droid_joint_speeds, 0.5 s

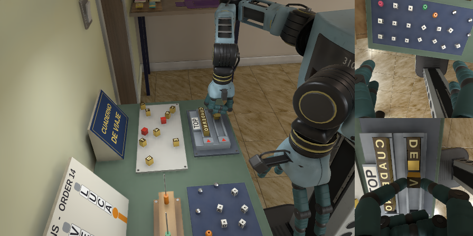R joints 102 67 -113 139 -96 79 79, 325 -207 947, 0 0 -100, -99 13 0, 15, tips 19 -16 131, 19 16 131, -19 -19 81, -19 12 105. L joints 127 69 -109 128 -70 95 -32, 360 241 1091, 0 0 -100, 0 -100 0, 112, tips 19 66 131, 19 -66 131, -19 -66 131, -19 66 131. Torso joints 724. Base. Camera 607 480 1504, -15 -77 -62, -98 21 -3

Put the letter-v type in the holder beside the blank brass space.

[-0.04, 0.01, -0.02, -0.01, -0.04, -0.04, -0.08, 1.00, 0.000, 0.000, 0.000, 0.000, 0.000, 0.000, 0.000, 0.000, 0.000, 0.000, 0.000, 0.000, 0.00, 0.00, 0.00, 0.00, 0.00, 0.00, 0.00, 0.00, 0.000, 0.000, 0.000, 0.000, 0.000, 0.000, 0.000, 0.000, 0.000, 0.000, 0.000, 0.000, 0.000, 0.000, 0.000, 0.000]
